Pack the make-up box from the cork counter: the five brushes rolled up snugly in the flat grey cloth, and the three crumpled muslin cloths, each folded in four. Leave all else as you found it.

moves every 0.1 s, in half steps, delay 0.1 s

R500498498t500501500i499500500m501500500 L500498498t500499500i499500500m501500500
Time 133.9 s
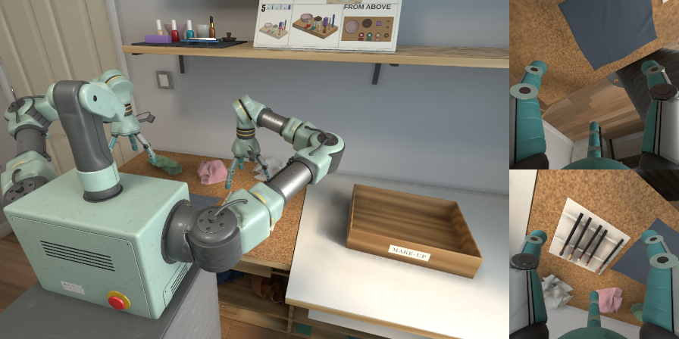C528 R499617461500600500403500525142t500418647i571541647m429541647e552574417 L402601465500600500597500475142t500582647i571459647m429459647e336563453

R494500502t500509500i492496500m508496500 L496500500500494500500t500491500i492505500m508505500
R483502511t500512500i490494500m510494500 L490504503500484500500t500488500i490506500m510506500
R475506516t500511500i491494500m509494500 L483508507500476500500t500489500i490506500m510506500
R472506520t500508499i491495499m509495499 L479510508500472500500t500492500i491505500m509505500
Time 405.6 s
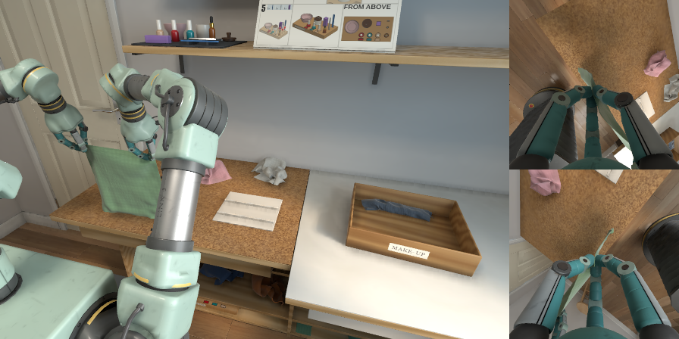C528 R430586437497592539474537411000t500493647i506505647m495506648e481532364 L372586452502592538525463589000t500505648i505493647m494492648e315551392

hold
hold
hold
hold
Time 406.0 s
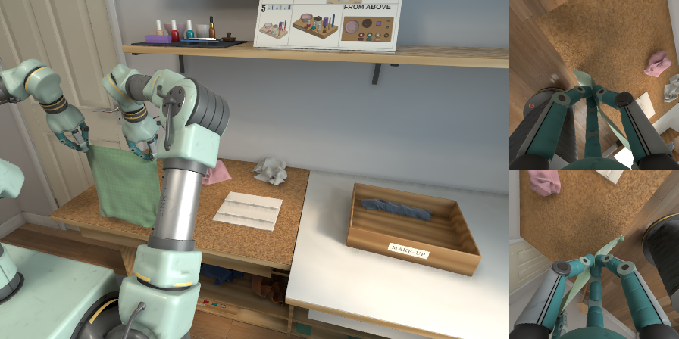C528 R430586437497592539474536411000t500493647i506505647m495506648e481531363 L372586452501592538525463589000t500505648i505493647m494492648e315551392

hold
hold
hold
hold
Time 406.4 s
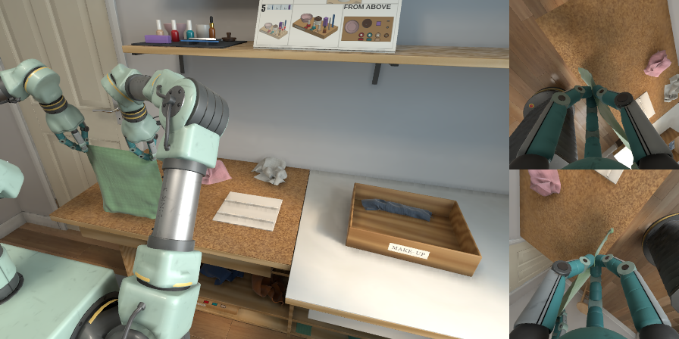C528 R430586437497592539474537411000t500493647i506505647m495506648e481531363 L372586452501592538525463589000t500505648i505493647m494492648e315551392

hold
hold
hold
hold
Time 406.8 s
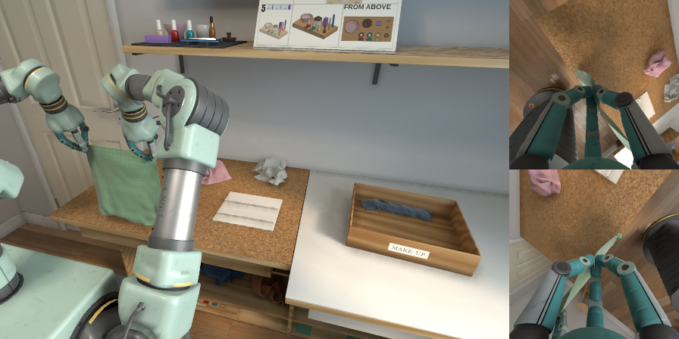C528 R430586437497592539474537411000t500493647i506505647m495506648e481531363 L372586452501592538525463589000t500505648i505493647m494492648e315551392

hold
hold
hold
hold
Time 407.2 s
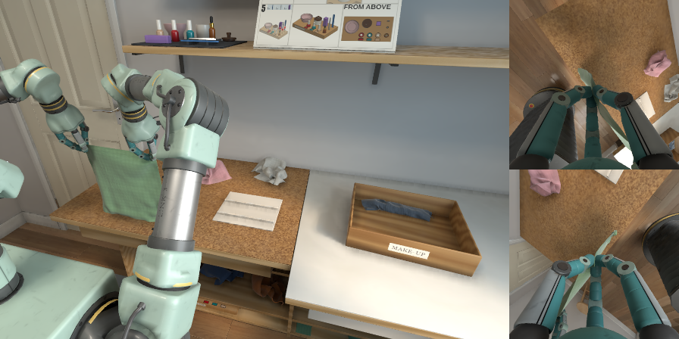C528 R430586437497592539474537411000t500493647i506505647m495506648e481531363 L372586452501592538525463589000t500505648i505493647m494492648e315551392

hold
hold
hold
hold
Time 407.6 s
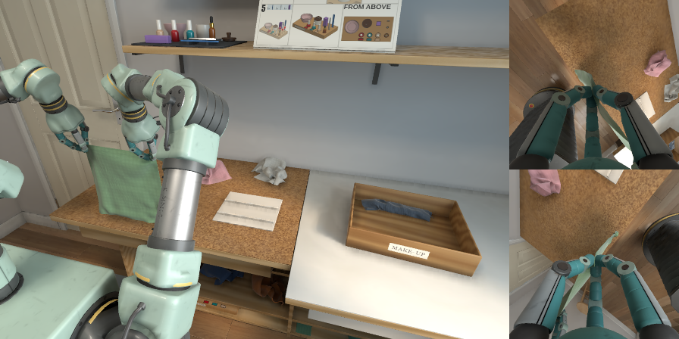C528 R430586437497592539474537411000t500493647i506505647m495506648e481531363 L372586452501592538525463589000t500505648i505493647m494492648e315551392

hold
hold
hold
hold
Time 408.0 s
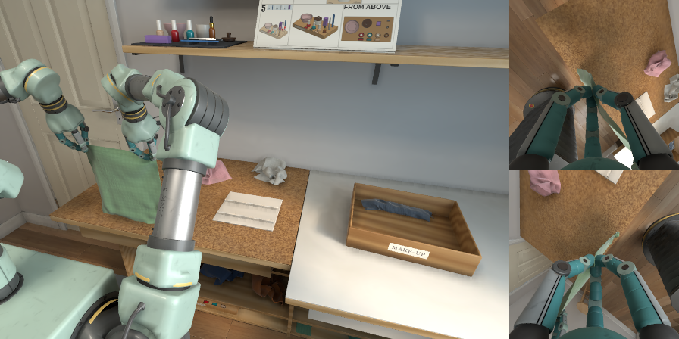C528 R430586437497592539474537411000t500493647i506505647m495506648e481531363 L372586452501592538525463589000t500505648i505493647m494492648e315551392

hold
hold
hold
hold
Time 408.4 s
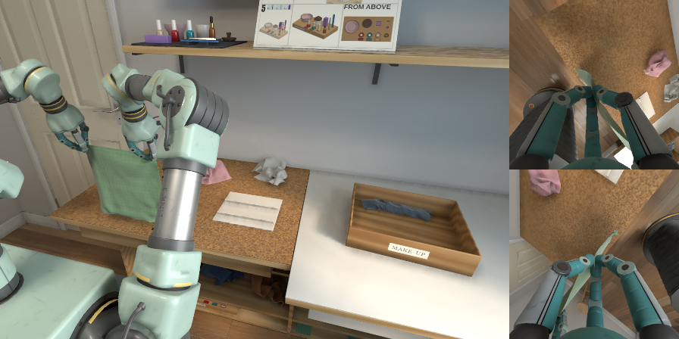C528 R430586437497592539474537411000t500493647i506505647m495506648e481531363 L372586452501592538525463589000t500505648i505493647m494492648e315551392

hold
hold
hold
hold
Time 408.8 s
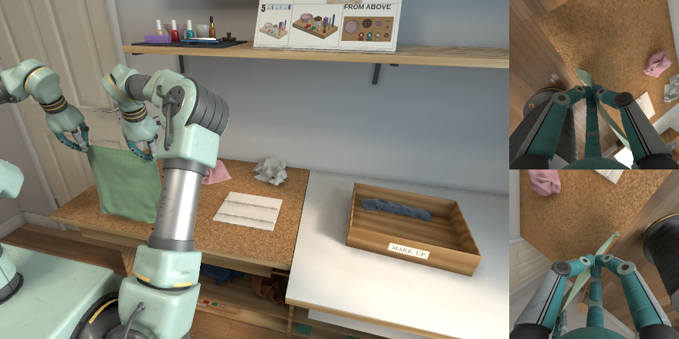C528 R430586437497592539474537411000t500493647i506505647m495506648e481531363 L372586452501592538525463589000t500505648i505493647m494492648e315551392

hold
hold
hold
hold
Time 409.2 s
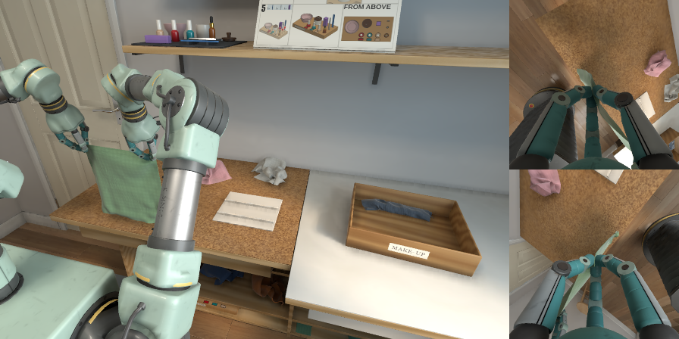C528 R430586437497592539474537411000t500493647i506505647m495506648e481531363 L372586452501592538525463589000t500505648i505493647m494492648e315551392

hold
hold
hold
hold
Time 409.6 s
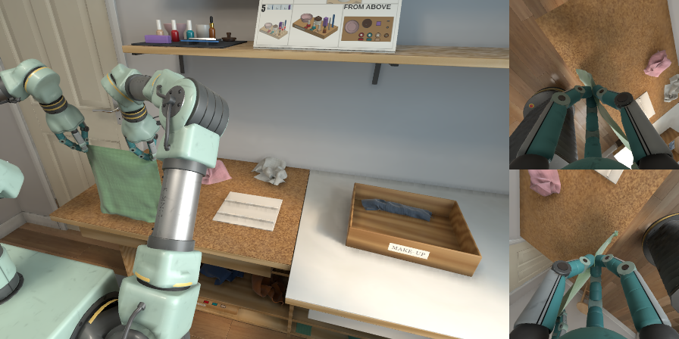C528 R430586437497592539474537411000t500493647i506505647m495506648e481531363 L372586452501592538525463589000t500505648i505493647m494492648e315551392

R509498493502508506500 L515498511502508502500
R517500487503516510500 L528498524504518504500
R523500484503522514500 L540500533506524506500
R525500484503524516500 L543498535508526507500
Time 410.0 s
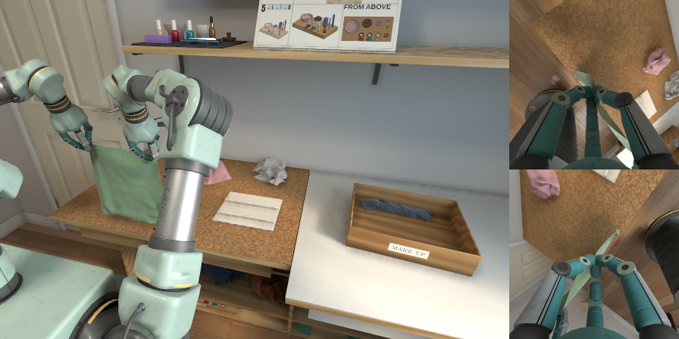C528 R431586436496592540468536413000t500493647i506505647m495506648e483531363 L375586455503592539531462587000t500505648i505493647m494492648e317550393

R523498484503524516500 L544500533508526505500
R521498484503522514500 L544498533508526505500
R519500483503522514500 L544500531508526505500
R519500483503522514500 L546500531508526505500
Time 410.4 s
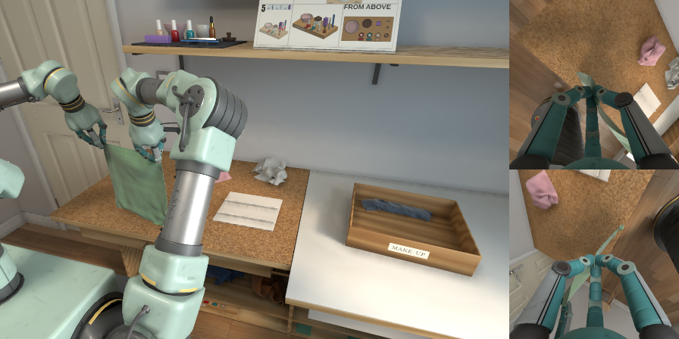C528 R435586434493590542452534419000t500493647i506505647m495506648e489530360 L383586461506591542545460580000t500505648i505493647m494492648e322551397

R519500485505524516500 L550500530508524505500
R521500486505524516500 L550500530508524505500
R519502485503524516500 L552500528508526507500
R519500485503522516500 L552500528508526507500
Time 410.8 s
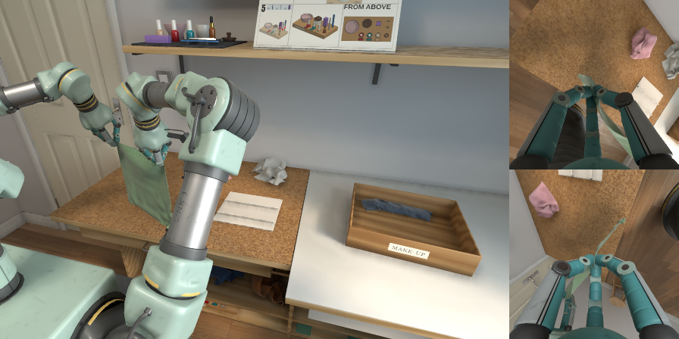C528 R439587432490588546437530429000t500493647i506505647m495506647e496530356 L392587468510589545559459569000t500505648i505493647m494492648e330551402

R517500487503524516500 L554500528508526507500
R517500487501524518500 L556500528508526507500
R517502487501526518500 L560500529509528509500
R517502487501526518500 L562502527511528509500
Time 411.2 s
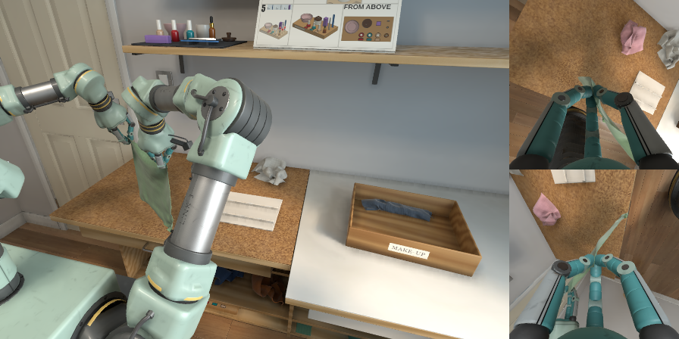C528 R441587430488587548426524438000t500493647i506505647m495506647e499530354 L400587473513588546570459558000t500505648i506493647m495492648e336552405

R515504487501526518500 L566502527511528509500
R515502487501524520500 L566502525509526509500
R515504489501524520500 L568502525509526509500
R515502489501524520500 L568502523509528509500
